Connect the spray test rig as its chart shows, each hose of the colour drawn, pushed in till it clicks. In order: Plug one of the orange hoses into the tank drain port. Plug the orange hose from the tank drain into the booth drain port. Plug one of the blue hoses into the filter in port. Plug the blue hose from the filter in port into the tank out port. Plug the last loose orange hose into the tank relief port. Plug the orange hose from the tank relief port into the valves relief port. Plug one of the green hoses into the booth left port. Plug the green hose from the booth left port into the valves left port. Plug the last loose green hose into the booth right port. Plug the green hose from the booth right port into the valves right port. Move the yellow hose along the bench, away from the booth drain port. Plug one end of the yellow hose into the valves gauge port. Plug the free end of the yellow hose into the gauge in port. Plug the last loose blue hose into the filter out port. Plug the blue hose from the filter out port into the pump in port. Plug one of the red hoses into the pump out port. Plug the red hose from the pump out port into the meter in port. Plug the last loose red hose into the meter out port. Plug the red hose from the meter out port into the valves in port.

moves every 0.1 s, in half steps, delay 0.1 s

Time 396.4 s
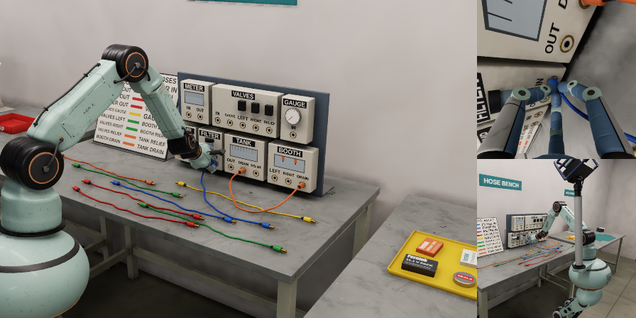C520 R478671699535556575455581462005t500491645i510505646m490505646e421566615

Rt500503498
Rt500499500i495500498m505500498
Rt500493502i502503500m498503500
Rt500488502i507505501m493505500
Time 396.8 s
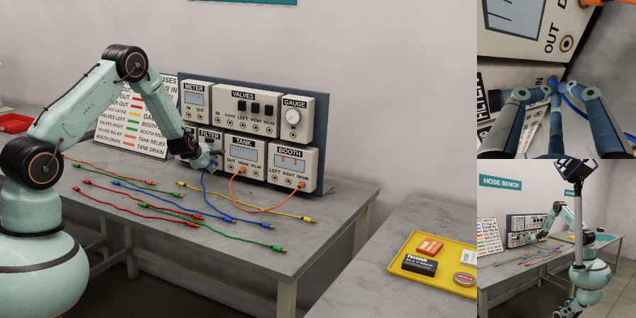C520 R478671698535556575455581462004t500492644i510505645m490504646e421566615

Rt500488502i508506501m492506500
Rm492505501
Rt500497501m496502501
Ri501501500
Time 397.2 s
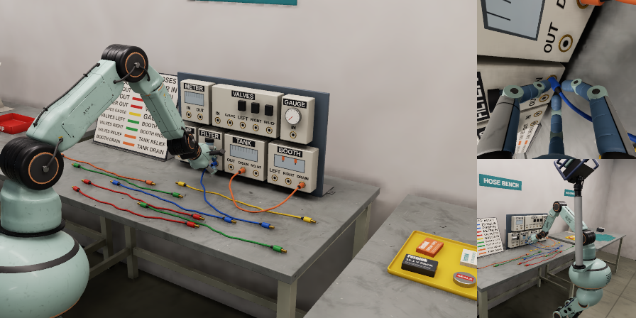C520 R477671698535556575455580462025t500479646i518510646m482510646e421566615

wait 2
R500498500
R495488494
R489476484499500502500
R478462466496504509500
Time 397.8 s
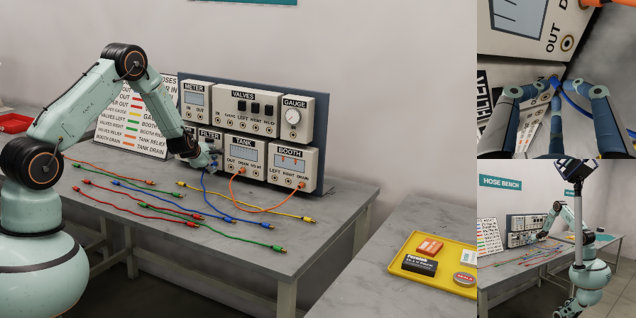C520 R476669697535556575454580461026t500479647i518511646m482510647e420563614

R469454449491508516500
R475460431487518520500
R490470417483528525500
R516488409481536525500
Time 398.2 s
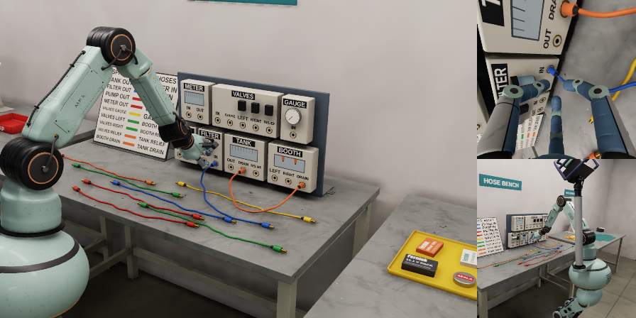C520 R471661682535567565439569462026t500479647i518511646m482510647e413550604

R541502406480540520500
R554510406482544517500
R557512405484548515500
R559512406476552512500
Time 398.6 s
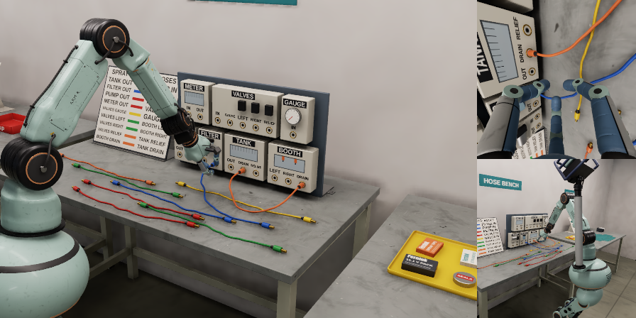C520 R482662661543579544420556478026t500479647i518511646m482510647e413547598

R559510409468552509500
R563510407477552507500
R561510406489552504500
R561512403492552501500
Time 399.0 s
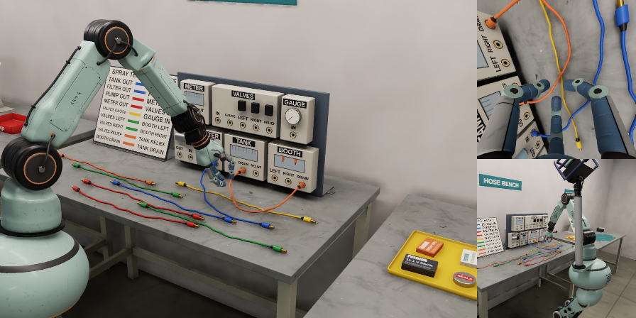C520 R494665640548587514412548502026t500479647i518511646m482510647e416548597

R561510403487552498500
R560512405485554494500
R559514409483554489500
R555520421482548487500
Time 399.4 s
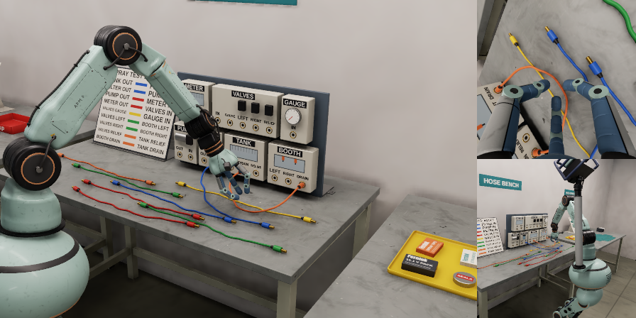C520 R507668619551585487421553531026t500479647i518511646m482510647e423553597

R547528438484540485500
R536532459485530486500
R523530480490518490500
R510518493
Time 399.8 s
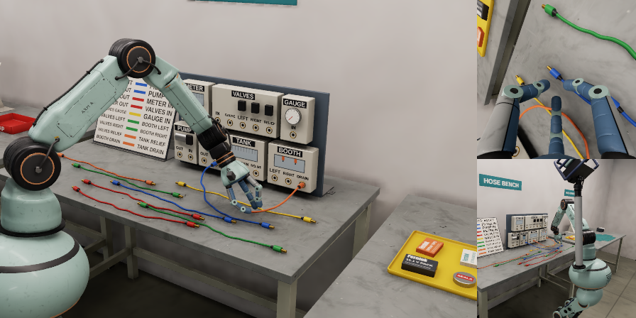C520 R515673609553578467434562542026t500479647i518511646m482510647e431562600

R504506498
hold
hold
R505504496496500495500
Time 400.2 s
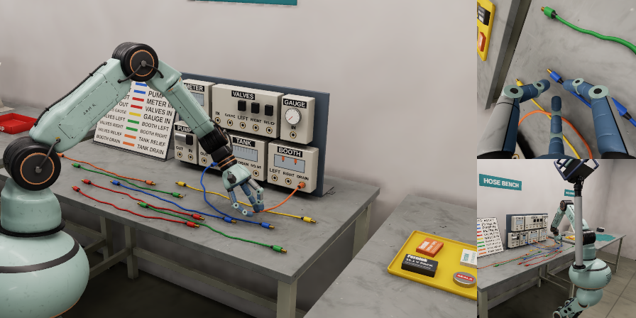C520 R515674608553578466434563542026t500479647i518511646m482510647e431562601

R510508493494500491500
R517512491492500487500
R524516488489498482500
R525520487487498480500
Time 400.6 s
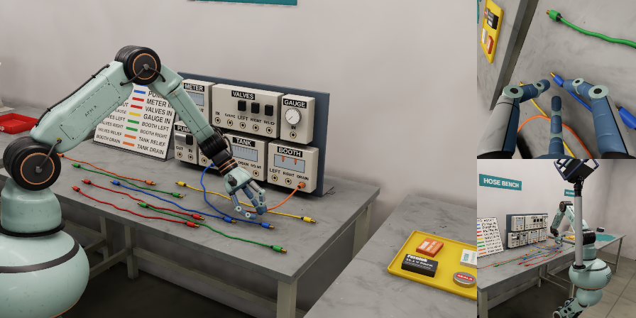C520 R519677606560570462441571537026t500479647i518511646m482510647e433567603

R524518488489498482500
R516520492492498487500
R508526496496500492500
R503522500
